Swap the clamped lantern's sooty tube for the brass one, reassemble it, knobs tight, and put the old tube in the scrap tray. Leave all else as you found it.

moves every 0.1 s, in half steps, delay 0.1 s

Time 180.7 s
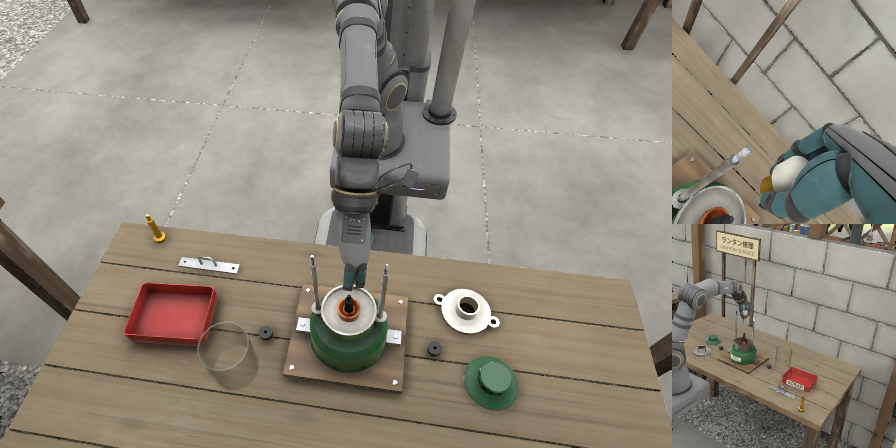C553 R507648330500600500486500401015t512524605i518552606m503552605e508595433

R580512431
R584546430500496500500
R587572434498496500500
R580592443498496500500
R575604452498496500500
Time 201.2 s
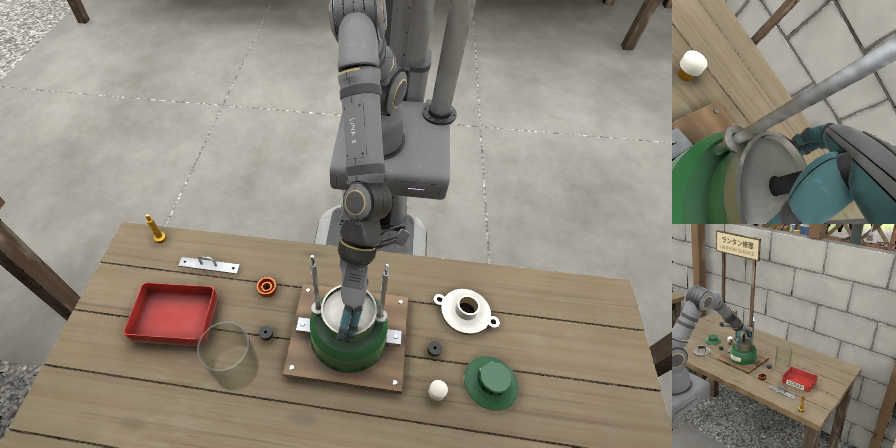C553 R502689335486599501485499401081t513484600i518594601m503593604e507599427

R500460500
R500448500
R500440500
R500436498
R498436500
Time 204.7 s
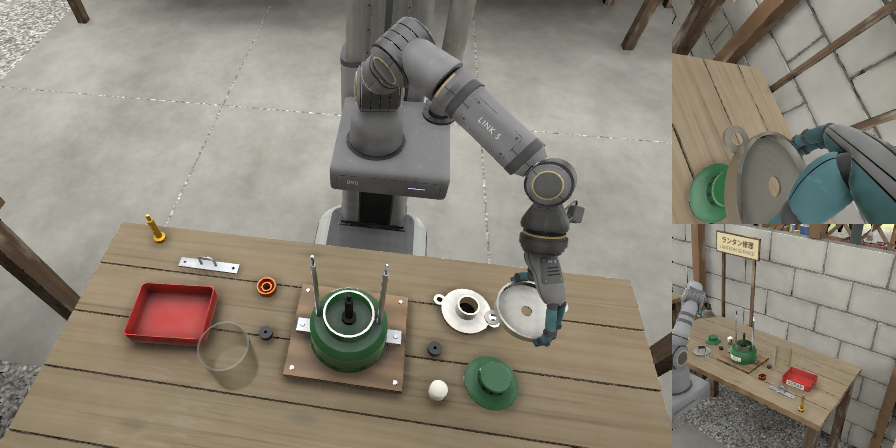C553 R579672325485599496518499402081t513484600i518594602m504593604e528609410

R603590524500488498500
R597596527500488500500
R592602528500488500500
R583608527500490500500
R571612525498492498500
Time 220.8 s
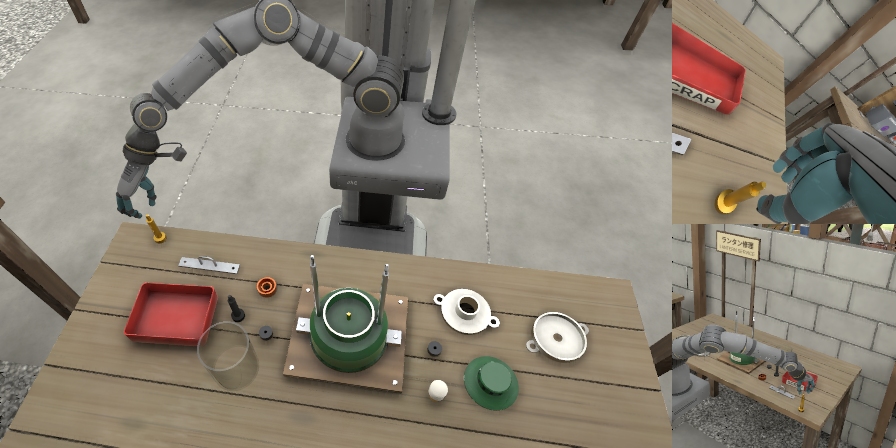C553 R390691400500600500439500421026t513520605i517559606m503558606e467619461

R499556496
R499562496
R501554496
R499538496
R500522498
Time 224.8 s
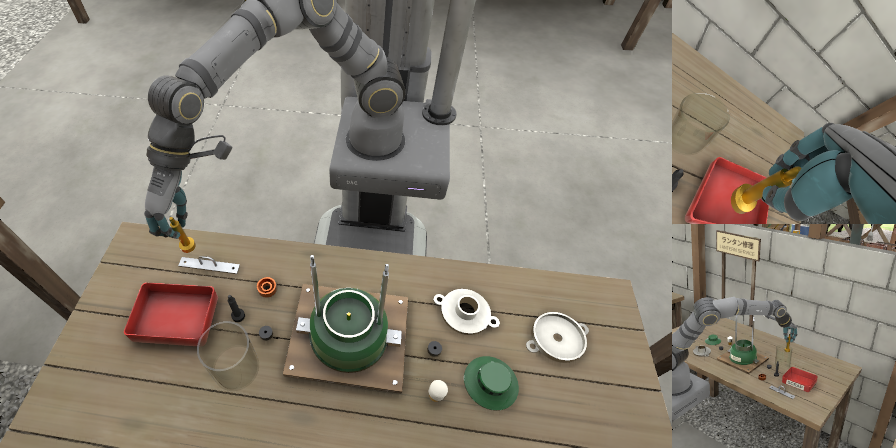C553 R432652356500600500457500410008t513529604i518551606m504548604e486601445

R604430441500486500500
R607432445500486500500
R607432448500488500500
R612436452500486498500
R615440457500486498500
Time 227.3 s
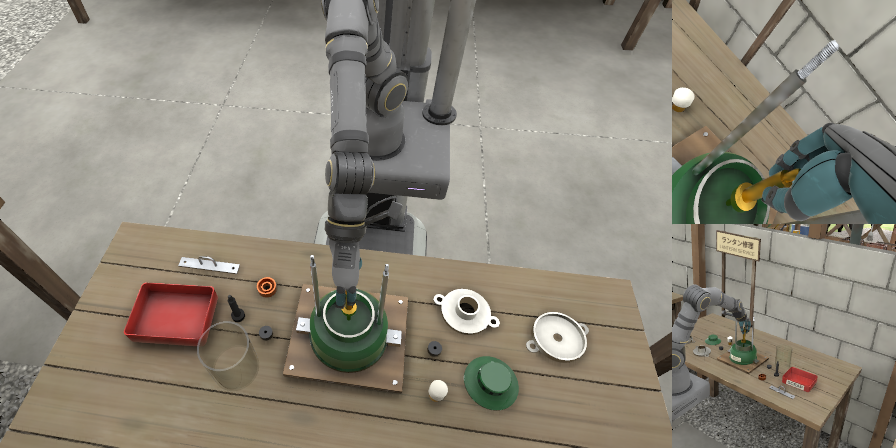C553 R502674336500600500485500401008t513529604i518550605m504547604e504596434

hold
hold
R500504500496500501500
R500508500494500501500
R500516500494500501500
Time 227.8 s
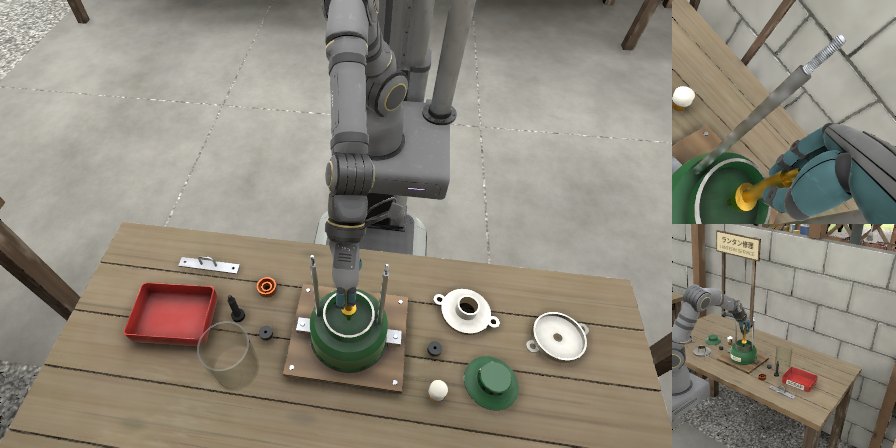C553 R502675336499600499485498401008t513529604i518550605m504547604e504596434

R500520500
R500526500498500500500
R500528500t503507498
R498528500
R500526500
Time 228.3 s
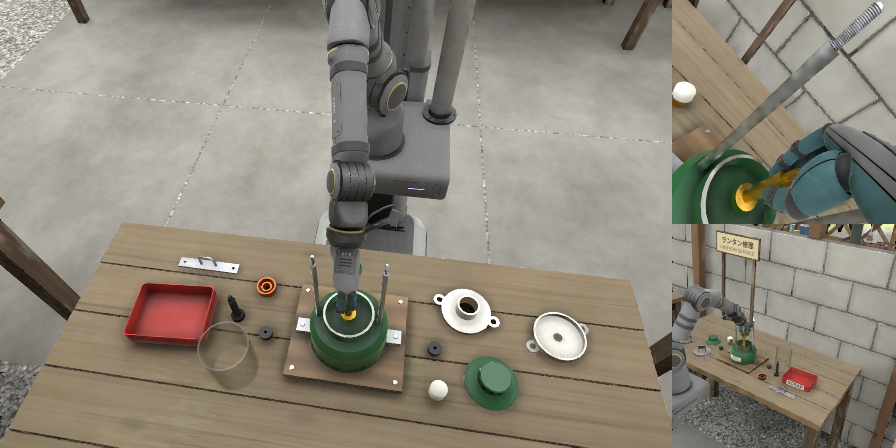C553 R502681336499600497485497401008t514528604i518550605m504547604e504597432

hold
R500508500
hold
hold
hold
Rt500504499i499496499
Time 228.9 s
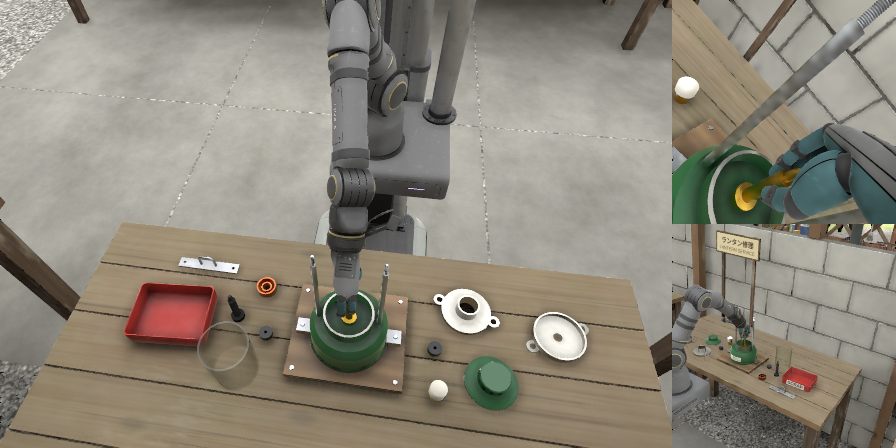C553 R502683336499600497485496401010t514527604i518551606m504547605e505597431

Rt500499500i500499500m500500501
Ri500501500m500501500
R498500500t500498500i500502500m500502500
Rt500498500i500502500m500503500
Rt500497500i500503500m500504500
Rt500494500i500506499m500508500
Rt499495500m500508500
Rm500506501
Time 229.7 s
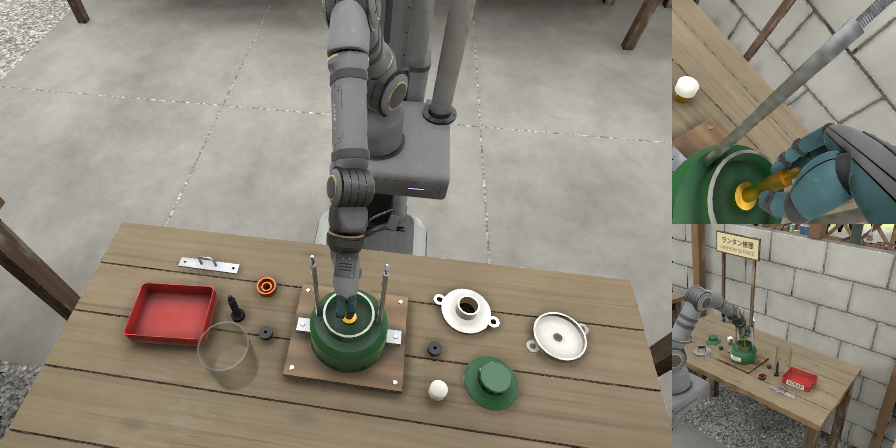C553 R502683336499600497485497401022t514522604i518557605m504555604e505597431

Rm500503501
R500486500
R500464500
R500432500e497490529
R498400498
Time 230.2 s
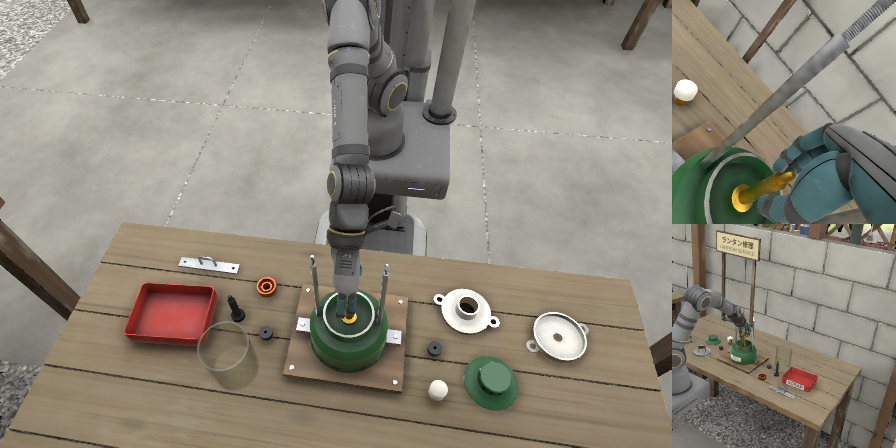C553 R502678336499600497485497401025t513520604i518558605m504558605e505596433

R500376498t500494500i499506500m500506500
R504364497t500488500i499511500m500512500
R515364494500498500500t500484500i500516500m500516500
R530368487500496500500t500482500i500518500m500518500
R549386480500492502500t500481500i500518500m500518500
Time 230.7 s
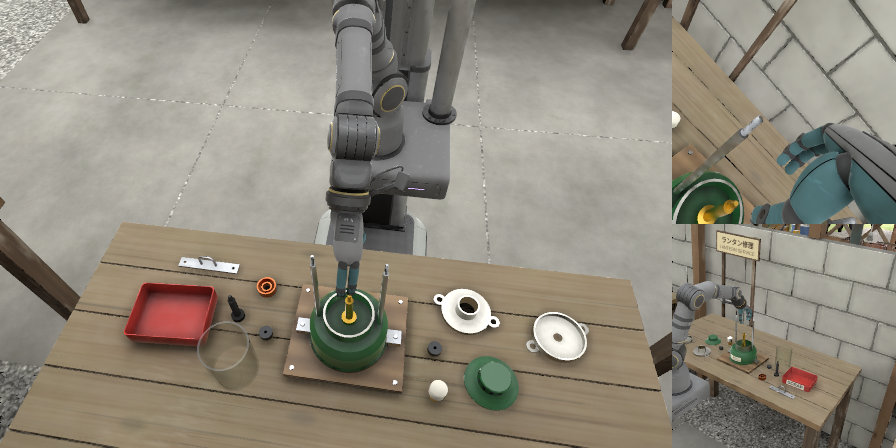C553 R504651335499600496486496401056t513506605i518574605m504574606e508593440

R569412473500490502500t500481497i500517497m500518498
R588446468501488504500t500482494i500517494m500518495
R607480463501486504500t499484491i500517490m500518491
R622512462501484504500t498488493
R626536468499482504500i500507495
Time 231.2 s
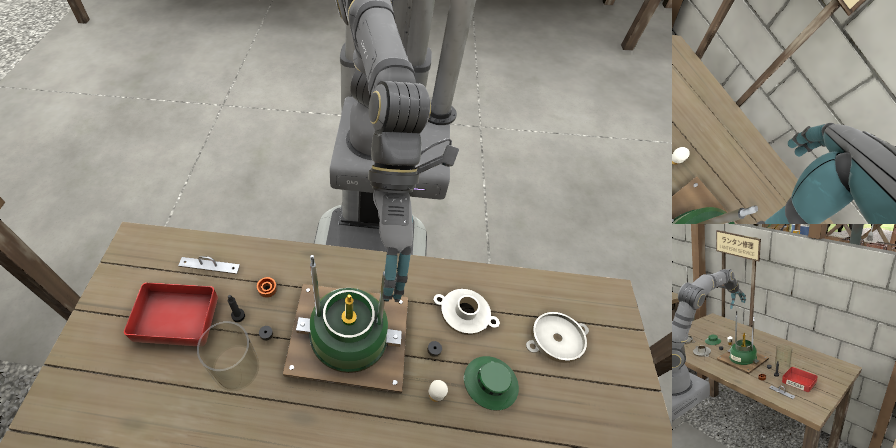C553 R523640328496600497495497400081t512479597i518600597m503601598e509595433

R627554474499484504500t501496497m500503498e512522447
R624564480499484504500t501498499i500501500
R623572486501484504500
R620578491501484504500
R617582496499486504500
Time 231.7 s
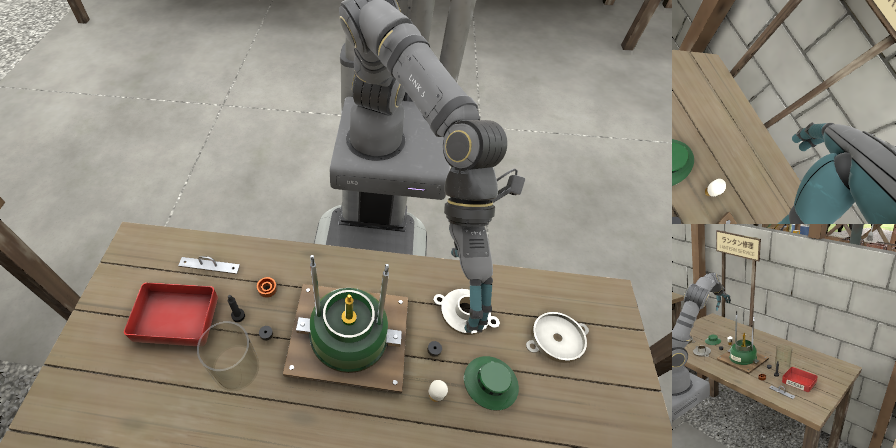C553 R550653324493600496507497400081t512475595i518603595m503603596e514600422

R613584500499486504500
R612586506499486504500
R611590509500486502500
R607592513500486502500
R606594516500488502500
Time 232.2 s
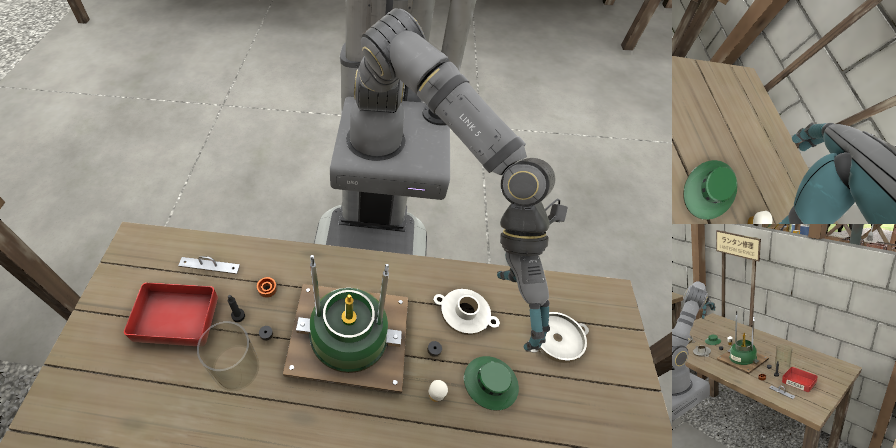C553 R574672325491599495517497401081t512475595i518603595m503604596e523607412

R604594520499488504500e555546461
R603596522499488504500
R599596525498488502500
R596600529500488502500
R590598530500488502500
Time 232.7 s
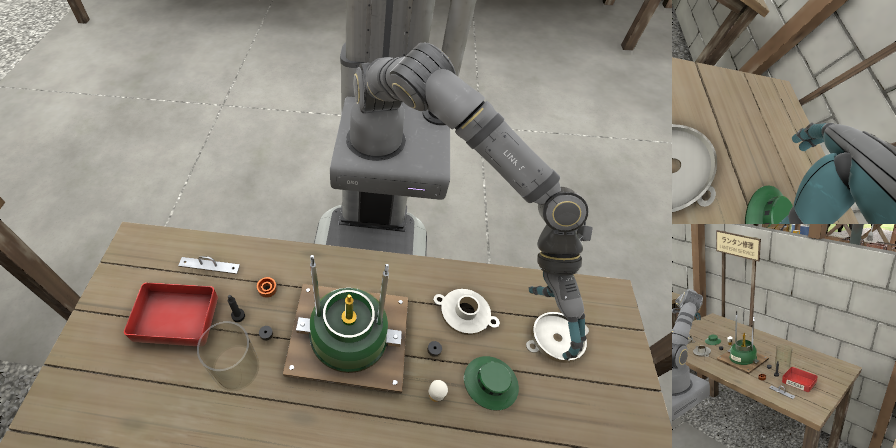C553 R596693330488599494526498403081t512475595i518603595m503604596e536617405

R579594528500490502500
R560582523498492502500
R539564516
R520542509
R507522503
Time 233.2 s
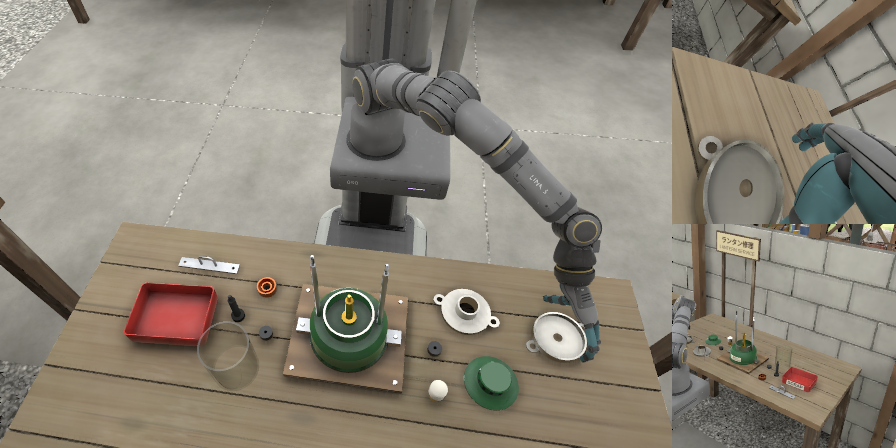C553 R608709334487599493531498405081t512475595i518603595m503604596e547627403

hold
hold
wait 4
R496498501
hold
hold
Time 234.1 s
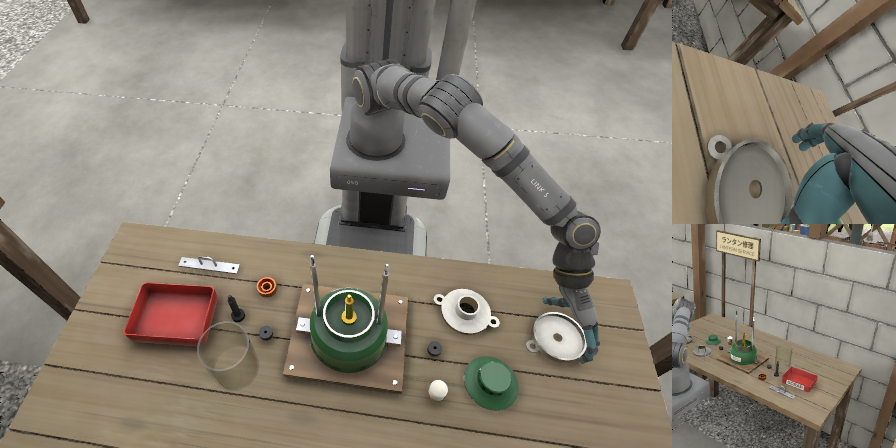C553 R608711334487599493531498405081t512475595i518603595m503604596e547628403

R498498500
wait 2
R500516500
R500532500502498500500
R500540500
R498534500
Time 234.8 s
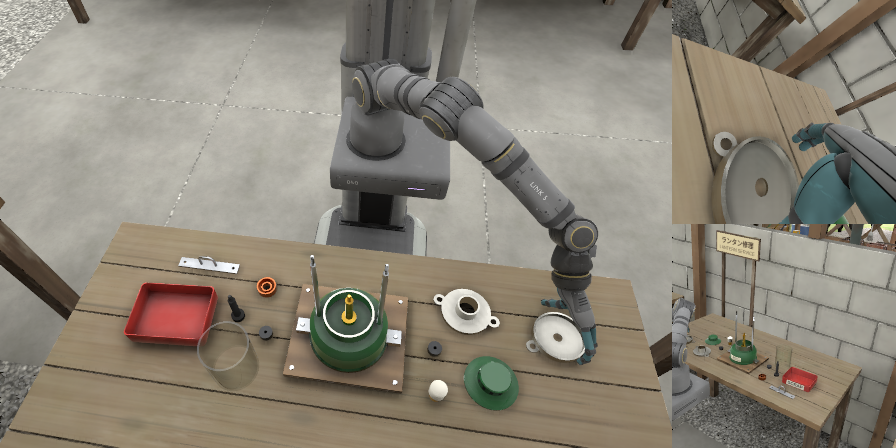C553 R608715334487599494531498405081t512475595i518603595m503604596e548630402

R498522500
hold
hold
Rt500503501i500497502m500498502
Rt500505503i500495503m500496503
Ri500495504m500495504
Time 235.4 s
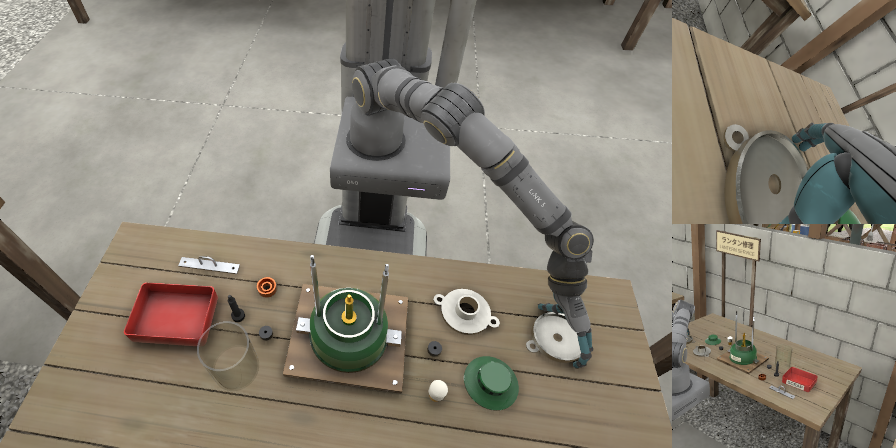C553 R608718334487599494531498405081t512476596i518602596m503603597e548632402

Ri500496503m500495503
Ri500496503m500495503
Rt501501501i500493504m500495503
Rt500503501i500499500m500495503
Rt500503502m500495503
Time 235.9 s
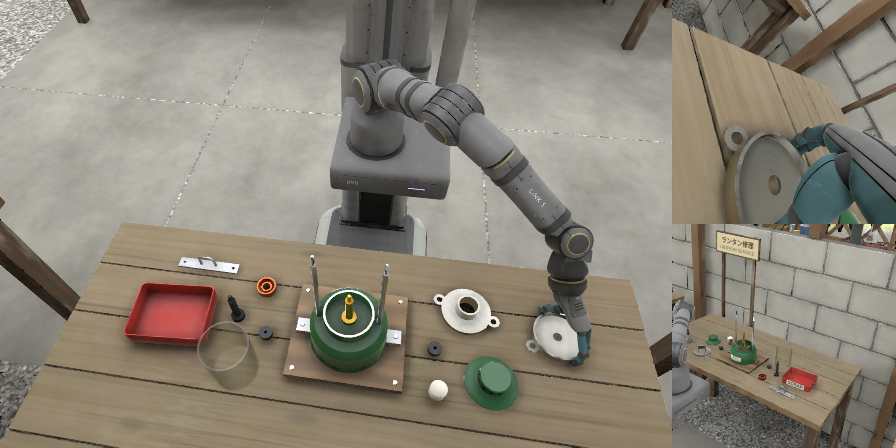C553 R608717334487599494531498405081t513481599i518595601m504595602e548632402

Rt500499500i500501499m500495503
Rt500501500i500497502m500499500
Rt500507502i500493503m500498499
Rt500513504i500489504m500496500
Rt500513504
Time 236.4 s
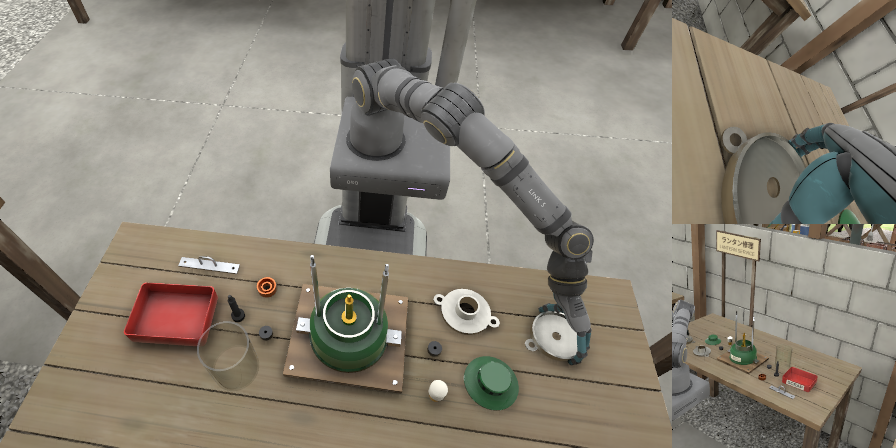C553 R608718334487599494531498405081t513483599i518594602m503593603e548632402

Rt500513504i500490503m500494501
hold
Rm500493501
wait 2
R498478500
R496456499
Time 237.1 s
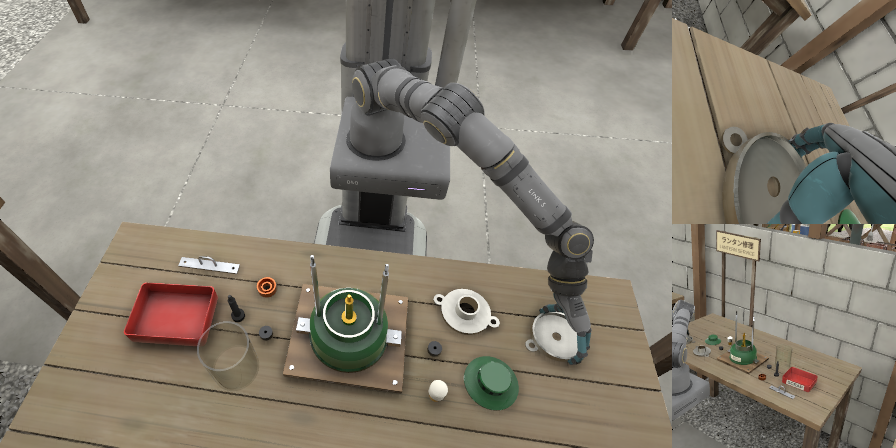C553 R608717335487599494531499405081t513485601i518593602m503593603e548631402

R487424494500502498500t499511503i499489504e475462506
R474402490500504500500e463452510
R455390483500506500500e453444512
R440386479500508500500e448442516
R425390475500508500500
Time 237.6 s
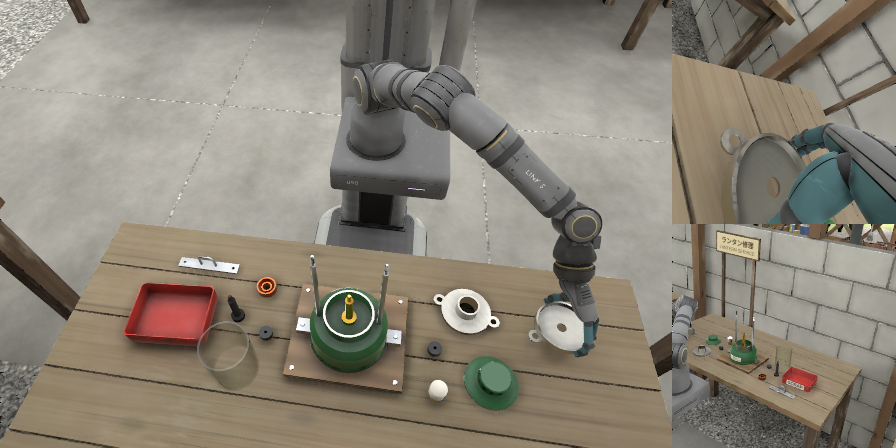C553 R602698332487599494529498404081t513485601i518594602m503593603e541621404

R417394475500510500500
R409400476500510500500
R405404477500512500500t498511503m501493502
R402408479500512500500
R398410482500512500500
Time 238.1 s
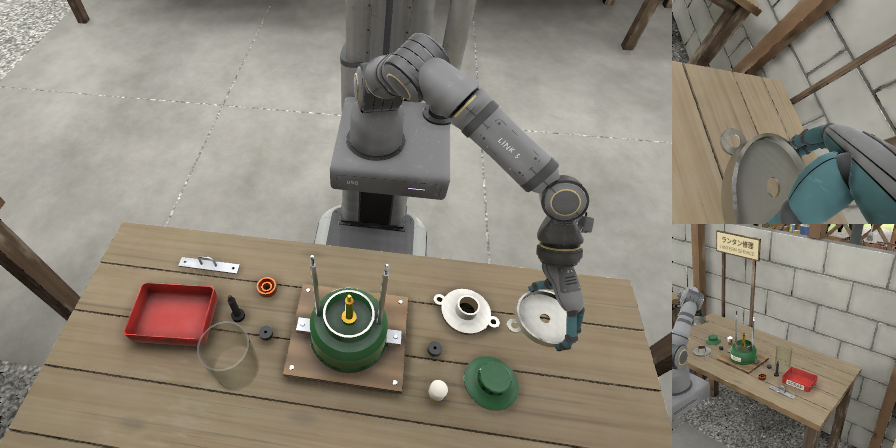C553 R583677327487599495521498402081t513484601i518594602m503593604e529610409

R396412484500512500500
R393414487500512502500
R391418491500512502500
R390420493502512500500e455474536
R388422498502514500500e457476535
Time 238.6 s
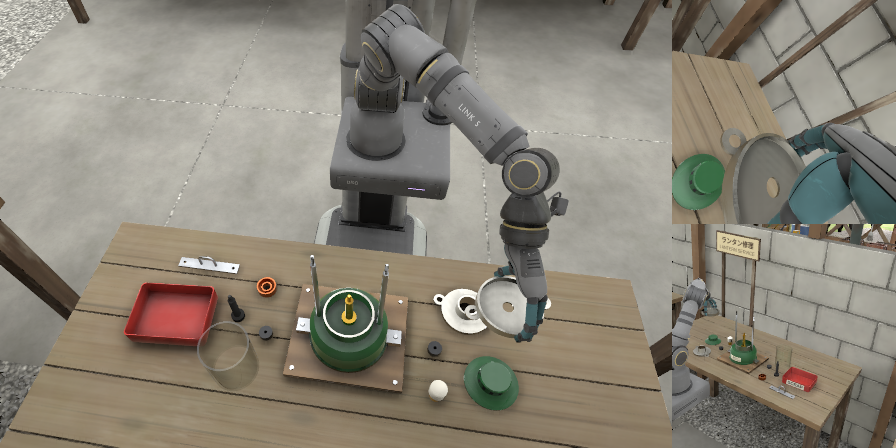C553 R561659324487599496513498401081t513484601i518594602m504593604e519603417

R385424502500514500500
R386426506500514500500
R384428510500514500500
R383430515500514500500
R381434519500516502500
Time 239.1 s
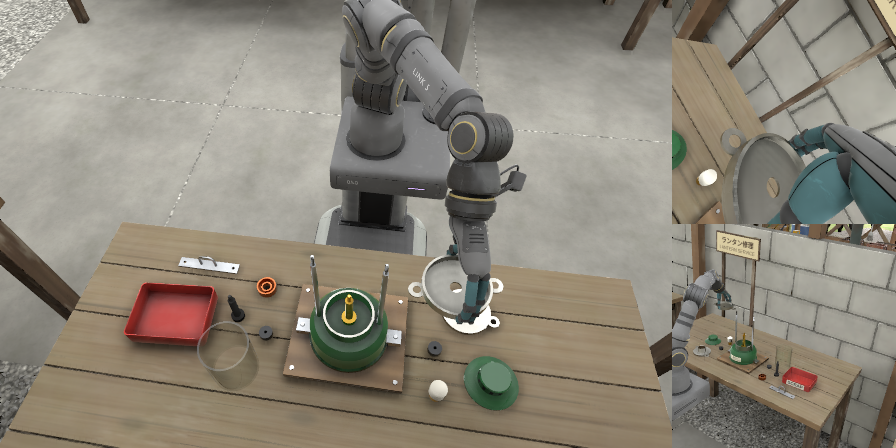C553 R537644325487599498502498400081t513484601i518594602m504593604e512598426

R380440525500516502500
R381446529500516500500
R382460535500516500500
R387476538502516500500
R406502535502514502500
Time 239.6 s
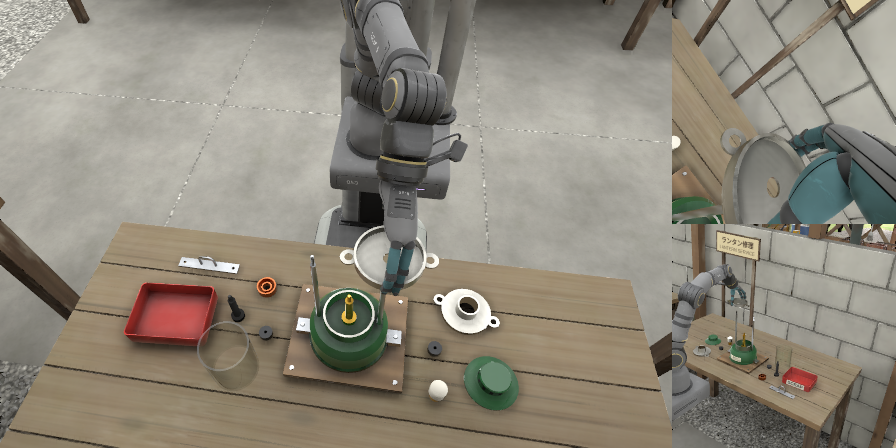C553 R512634332486599500491498400081t513484601i518594602m504593604e511594436

R427522528500510500500t500510502i498488503
R456538519500506500500
R476542512
R491532506
R496518501
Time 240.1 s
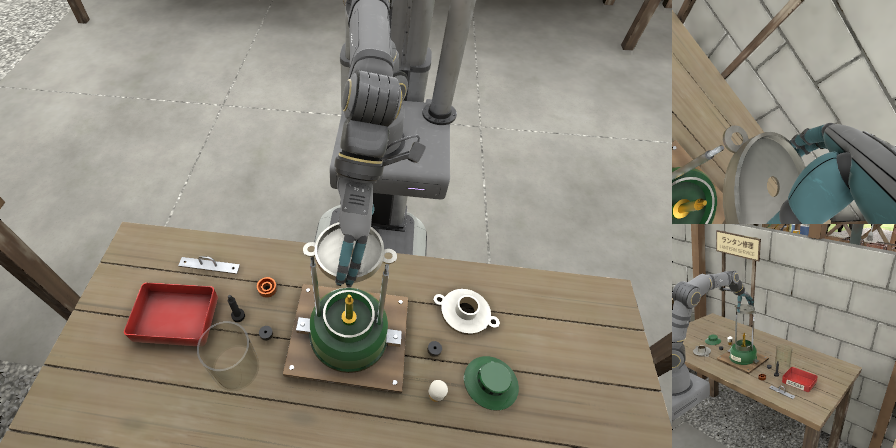C553 R502640336486599500486499401081t514485601i517594602m503593604e512592440

hold
Rt497509502m501492501
hold
hold
R500500498501500504500
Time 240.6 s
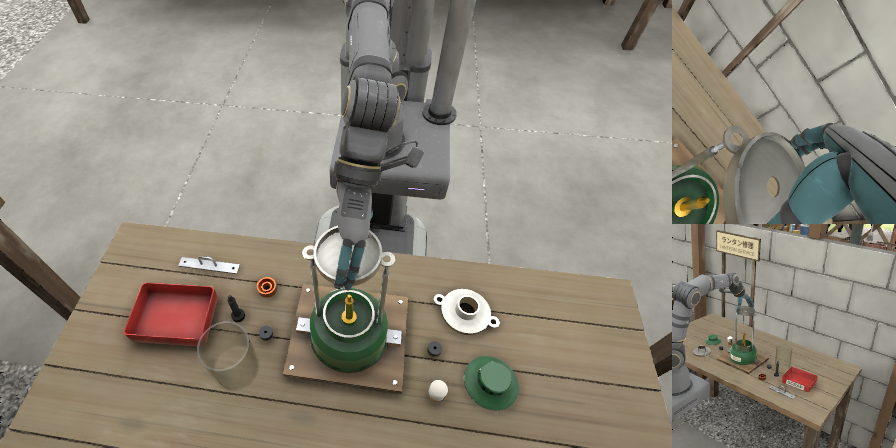C553 R502641336486599501486499401081t513485601i517593602m504593604e512592440

R502504498501500506500
R502506498501500508500
R502506498
R502504498501500504500
hold
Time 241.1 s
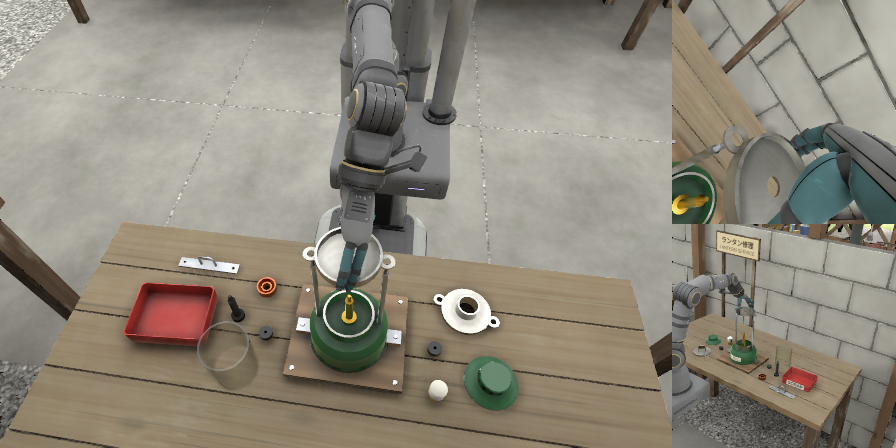C553 R502643335482598501486499401081t513485601i517593602m504593604e512593439

hold
R498498500
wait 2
R498504500500502500500
R500510500
R500518500500502500500
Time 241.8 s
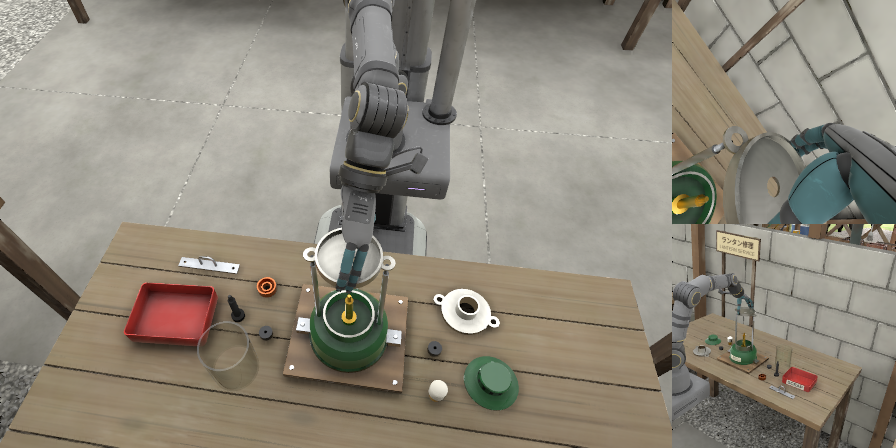C553 R502643335482598501485499401081t513485601i517593602m504593604e512593439

R500524500
R498530500t498508502i500487504
R498532500
R498528500e491504497
R500522500e491502497
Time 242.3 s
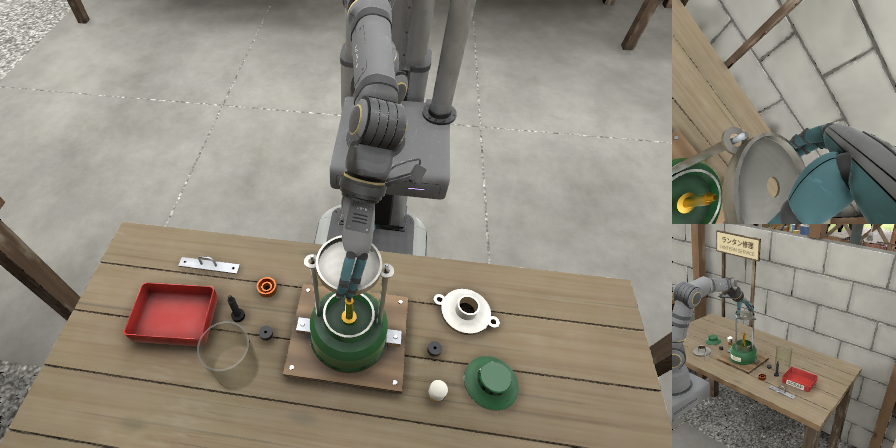C553 R502650335482598502485499401081t513484601i518593602m504593604e511593439

hold
hold
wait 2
R498502500500502498500
R498506500499502496500
R498518500499502496500
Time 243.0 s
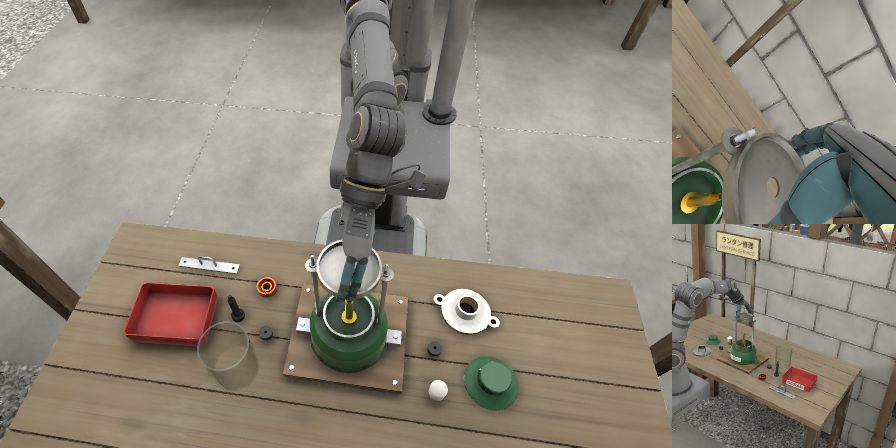C553 R503651335482598501485499401081t512484601i518593602m504593604e510593438

R498530500
R498542500500500498500
R498550500
R500554500t500508502i498488504
R500554500
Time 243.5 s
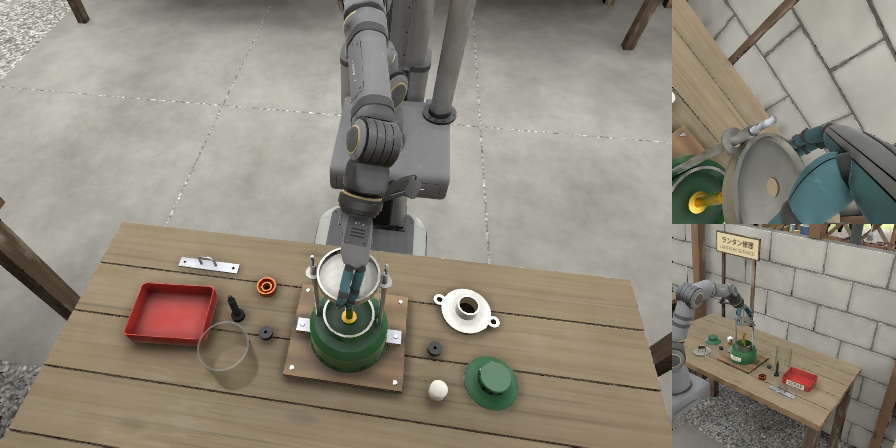C553 R502659335484599501484499401081t512484601i518593602m504593604e509594437

R500554500
R500554500
R498554500
R500550500
R500540500
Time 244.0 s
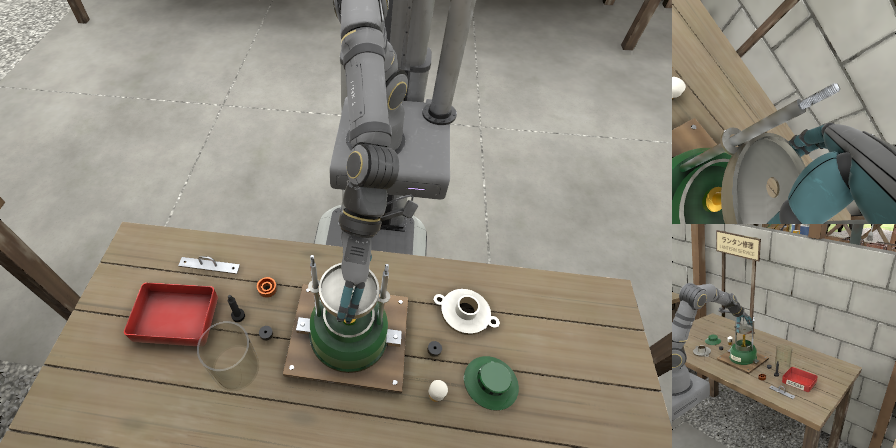C553 R502670335484599501484499401081t513484601i518593602m504593604e508595434

R498528500
R498516500
R498506500
hold
hold
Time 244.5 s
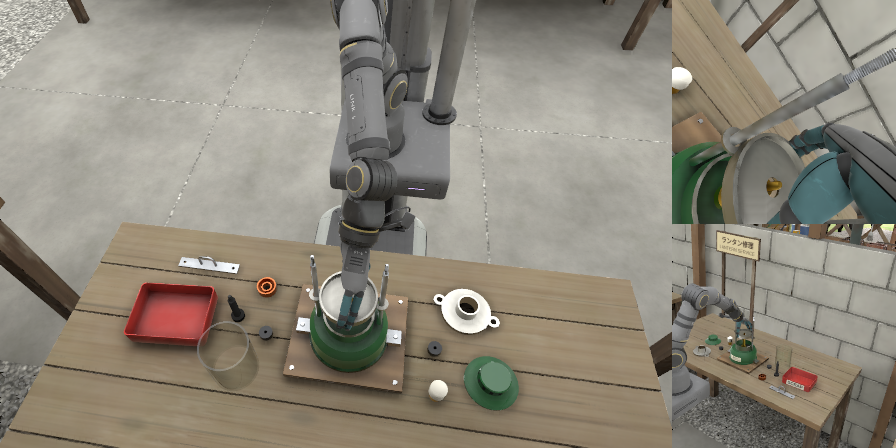C553 R502676335484599501484499401081t513484601i518593602m504593604e508596432

R500504500
R500510500500498498500
R500514500t498508502
R498514500
hold
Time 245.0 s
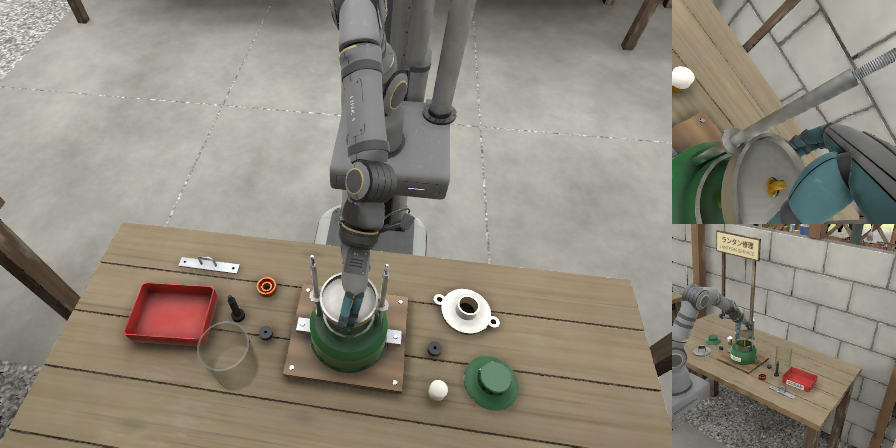C553 R502678335485599501485499401081t513484601i518593602m504593604e507596431

R500504500
hold
hold
hold
R498510498
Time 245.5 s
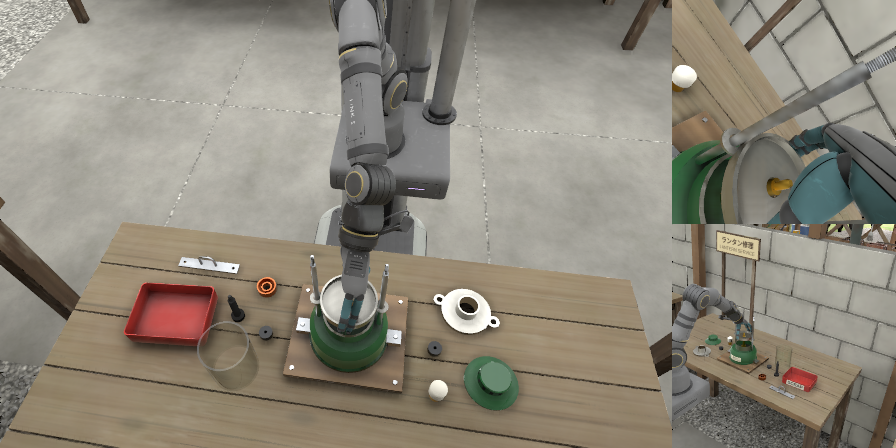C553 R503679335485599501485499401081t513484601i518593602m504593604e507596431

R498524498500500498500
R498542500
R500550500
R500546500
R500534500
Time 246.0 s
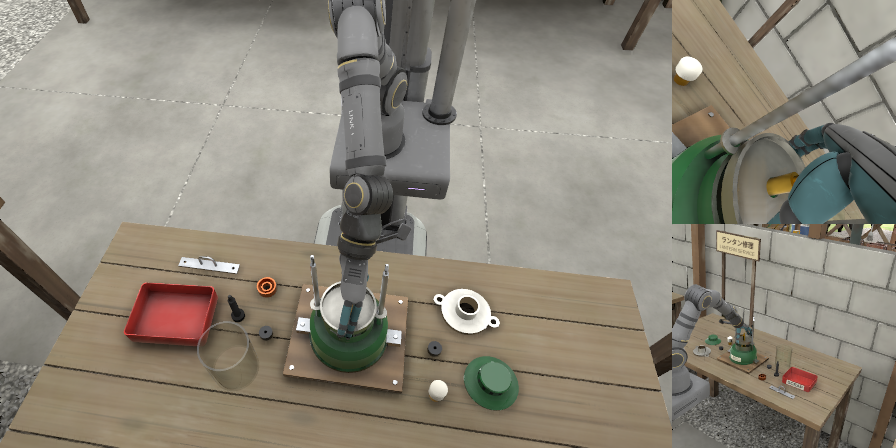C553 R502687335486599501485499401081t513484601i518593602m504593604e507598427

hold
R498508500
hold
hold
hold
hold
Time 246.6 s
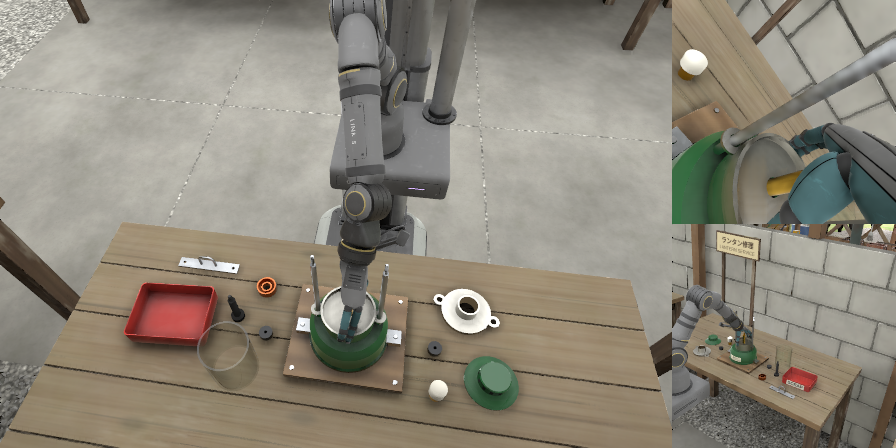C553 R502690335486599501485498401081t513484601i518593602m504593604e507599426

hold
R500500500
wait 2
R500502500t498506502i500490503m501494501
Rt499502500i500497501m500498500
Rt500499500i500501500m500501500
Rt501499499i500502499m500502499
Rt501498499i500501499m500502499
Rt499498499i500501499m500502498
Rt500496497i500506495m500507495
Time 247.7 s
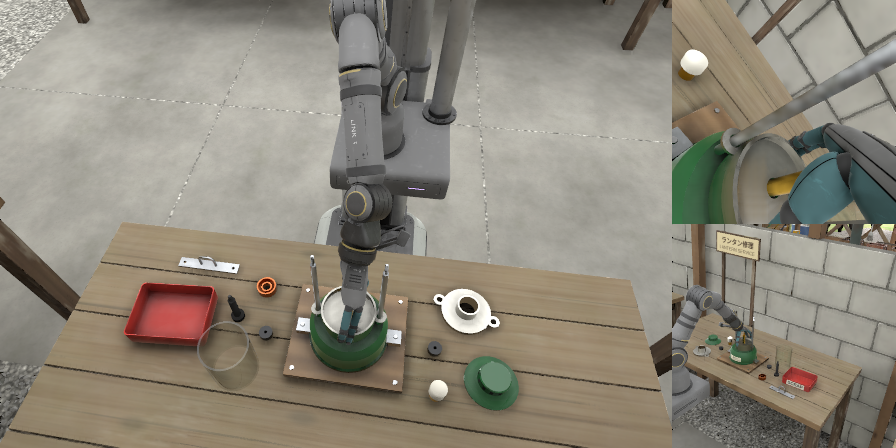C553 R503690335486599501485498401081t513481599i518596601m504595603e507599426

Rt504491493i500512490m500509493
Rt499493494i500512489m500507495
Rt499498498i500504495
R498496500i500499500
R498478500
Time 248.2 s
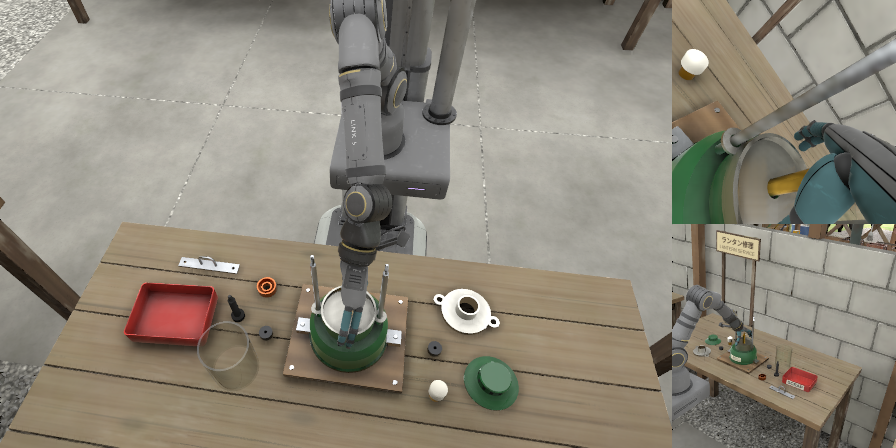C553 R503690335486599501485499401081t513474594i518605593m504603597e507599426

R498454500i500500501m500497502e489492522
R498422500t500505504i500495504m500492506
R496398501t500512507i500489507m500488507
R494380501i500487508m500488506
R490372504502498498500t500508504i500488507m500487504
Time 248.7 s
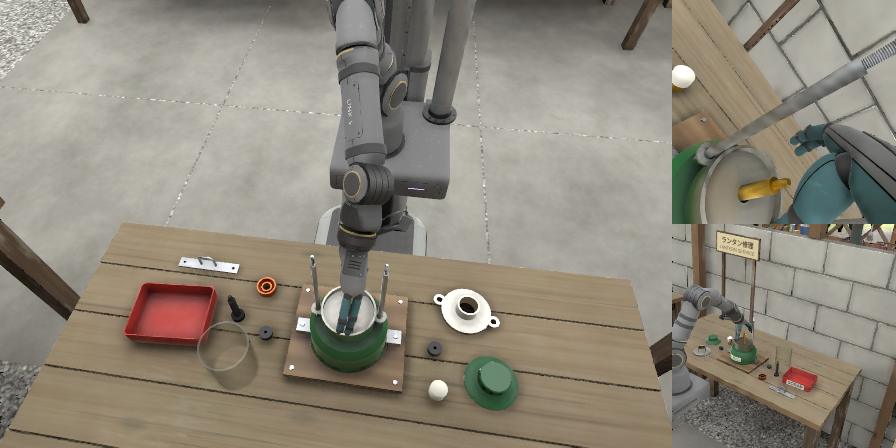C553 R502674335486599501485498401081t513484600i518595601m504593603e507596433

R481370507502496498500t500504502i500489505m500489502
R471372511502492498500t500504502i500488503m500490501
R456380517501490496500t500506502i500489501m500488500
R443394523501486494500t500510502i500490500m500494500
R430420529501484494500t500510502i500496500m500495500
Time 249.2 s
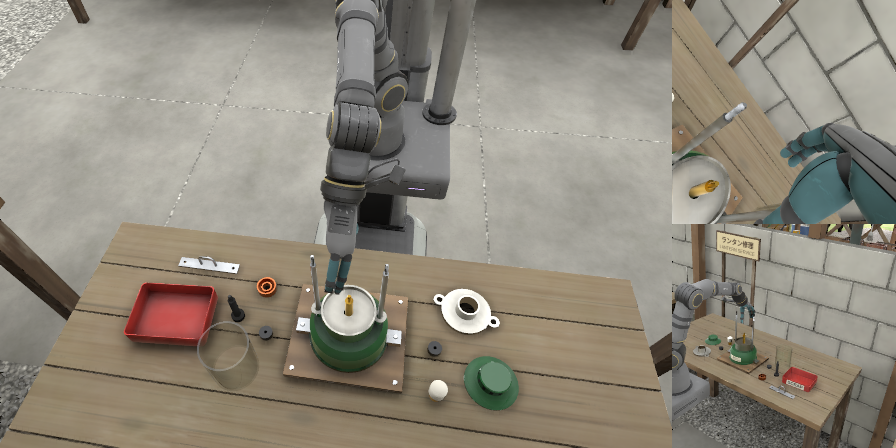C553 R495648338488599501490500401072t513493604i518578605m504576605e509593442

R421450537501482494500t500509501i500495500m500497500
R412488544501480494500t500505500i500496500e474502524
R407520551501478492500
R408552555501478492500t500503500
R415574554501480492500t500504500
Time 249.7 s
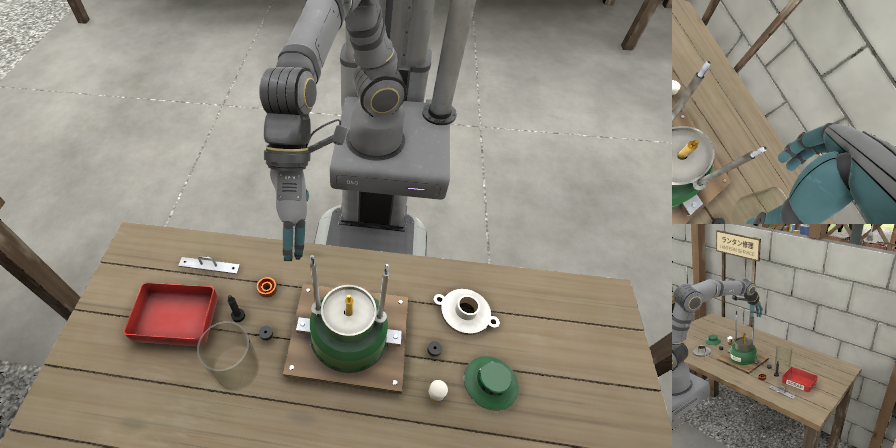C553 R477645348493600500505500400059t513502605i518573605m504573605e503593447

R425594550501482494500t500504500
R435606547501484494500t500501500i500498500m500499500
R444614543501484496500t500506500i500495500m500497500
R454618540501486496500t500501500i500499500m500499500
R461622535502488498500i500502500
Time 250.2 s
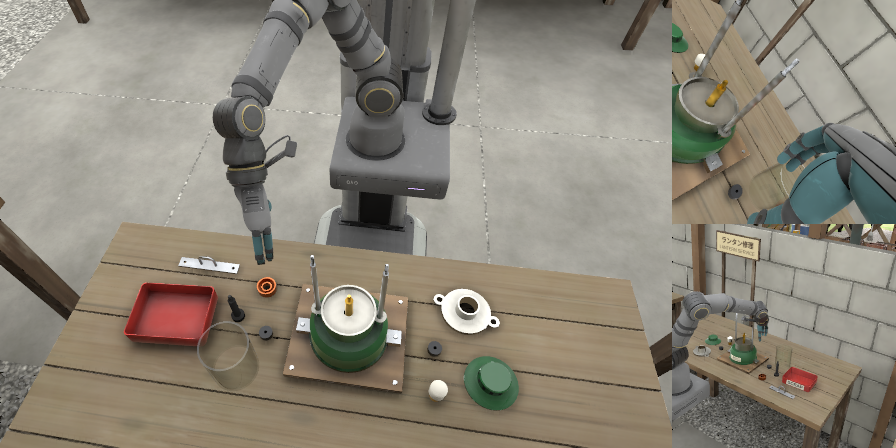C553 R463667358498600500517500401051t513507605i518569605m504571605e489598451

R468624529500492498500m500501500
R474628524500492498500
R481628519500494498500
R486626512
R489618510502498500500
